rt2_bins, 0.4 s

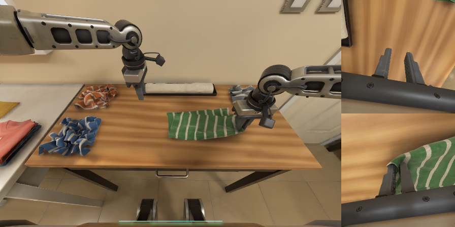R 383 -275 864, -1 -4 -100, -2 100 -4, 10. L 491 117 933, -1 0 -100, -100 7 1, 26. Base. Head 0 50. Camera 117 0 1253, 65 0 -76, 0 -100 0

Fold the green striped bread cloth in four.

0 109 92 135 126 127 123 243 128 128 128 128 128 128 194 128 128 128 128 128
